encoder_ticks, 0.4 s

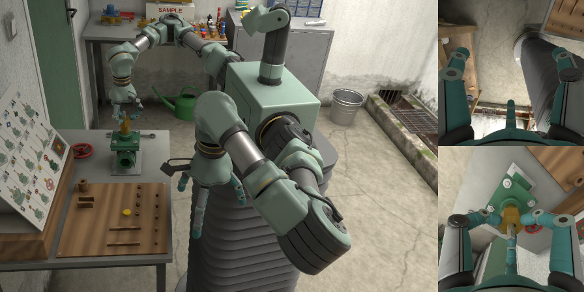R joints 113 70 -118 119 -116 97 -160, 395 -373 192, 0 0 -100, 100 -6 0, 34, tips 0 -25 132, 22 13 133, -21 14 133. L joints 119 68 -81 137 -105 134 -35, 278 298 366, 0 0 -100, 50 -87 0, 142, tips 0 82 147, 71 -41 147, -71 -41 147. Torso joints 412. Base. Camera 487 890 967, -29 -77 -57, -95 29 9
3332,2848,703,3402,730,3148,233,34,0,-25,132,22,13,133,-21,14,133,3406,2825,1127,3606,858,3568,1647,142,0,82,147,71,-41,147,-71,-41,147,412,0,0,2048

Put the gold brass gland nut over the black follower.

3327,2848,703,3405,728,3144,237,19,0,-16,128,0,4,118,0,6,120,3406,2825,1126,3607,858,3568,1647,142,0,82,147,71,-41,147,-71,-41,147,412,0,0,2048
